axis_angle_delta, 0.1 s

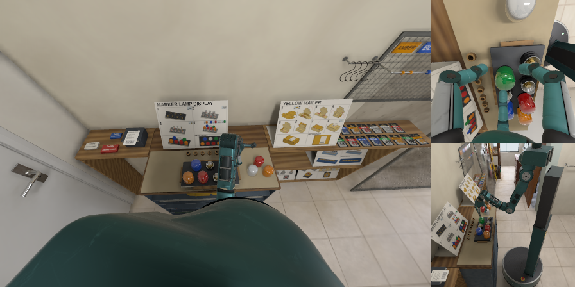R 472 116 124, 0 1 -100, -100 9 0, 64, tips 0 -41 152, 35 20 152, -35 20 152. Base. Head 25 55. Camera 94 31 801, 51 24 -82, 43 -90 0

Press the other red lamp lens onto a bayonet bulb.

position: 2.4 -3.5 0.1; rotation: 0.00 0.00 -1.00 9.6; gripper: 6.6; thumb: 0.0 -0.1 0.0; index: 0.0 0.0 0.0; middle: -0.1 0.0 0.0
base: 0.0 0.0 0.0
head: -0.1 0.0
